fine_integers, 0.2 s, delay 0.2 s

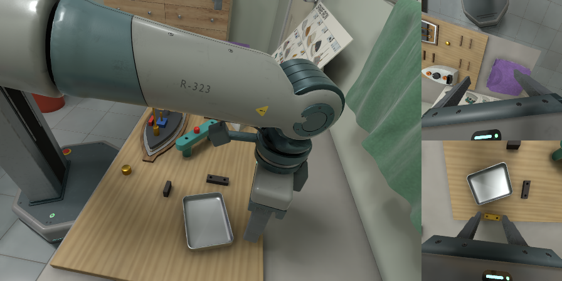R 556 -703 56, 0 0 -100, 53 85 0, 62. L 660 -14 263, 0 0 -100, 0 100 0, 128. Base. Camera 394 -882 448, 24 69 -68, 96 -28 6
55557,-70347,5620,8635,30199,-2,6217,66023,-1406,26301,6,-31396,-23,12800,0,0,0

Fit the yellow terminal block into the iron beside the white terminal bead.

55687,-70167,4431,9151,30051,-2,6218,66033,-1410,26287,9,-31403,-9,12800,-5,-1,1
